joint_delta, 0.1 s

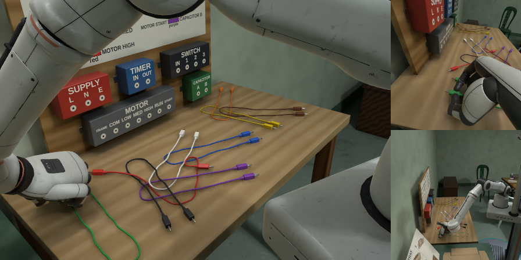R joints -58 62 73 -72 79 151, 575 456 16, 47 11 -88, 23 -97 0, 0, tips 25 51 154, 26 79 156, 9 64 89, -14 62 79, -31 60 72. Torso joints 576. Base. Camera -104 423 497, 79 -37 -48, -44 -90 -4

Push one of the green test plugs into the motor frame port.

R502453558497496506500t501508497i502491495m500500500r500500500l501499500 B500500500
